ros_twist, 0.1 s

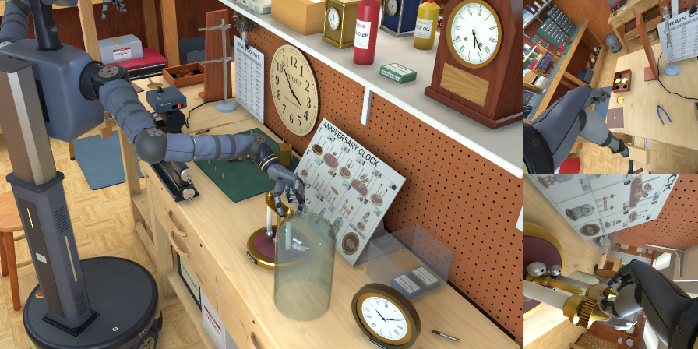R 40 -850 174, -75 -35 -56, 42 -91 0, 17, tips 15 25 125, 15 69 126, 6 43 73, -10 41 65, -21 39 59. L 541 175 456, 0 0 -100, -100 0 0, 96, tips 15 12 123, 21 -106 124, 4 -106 125, -13 -107 122, -28 -104 102. Base. Camera -1114 -1381 1111, 74 40 -54, 48 -88 0

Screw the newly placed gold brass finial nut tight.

right_twist: {linear: {x: 0.000, y: 0.004, z: -0.004}, angular: {x: 0.00, y: 0.01, z: 0.65}}
right_gripper: {position: 0.017}
right_thumb: {thumb_x: 0.000, thumb_y: 0.000, thumb_z: 0.000}
right_index: {index_x: 0.000, index_y: 0.000, index_z: 0.000}
right_middle: {middle_x: 0.000, middle_y: 0.000, middle_z: 0.000}
right_ring: {ring_x: 0.000, ring_y: -0.011, ring_z: -0.004}
right_little: {little_x: 0.000, little_y: 0.000, little_z: 0.000}
left_twist: {linear: {x: 0.000, y: 0.000, z: 0.000}, angular: {x: 0.00, y: 0.00, z: 0.00}}
left_gripper: {position: 0.096}
left_thumb: {thumb_x: 0.000, thumb_y: 0.000, thumb_z: 0.000}
left_index: {index_x: 0.000, index_y: 0.000, index_z: 0.000}
left_middle: {middle_x: 0.000, middle_y: 0.000, middle_z: 0.000}
left_ring: {ring_x: 0.000, ring_y: 0.000, ring_z: 0.000}
left_little: {little_x: 0.000, little_y: 0.000, little_z: 0.000}
cmd_vel: {linear: {x: 0.000, y: 0.000}, angular: {z: 0.00}}
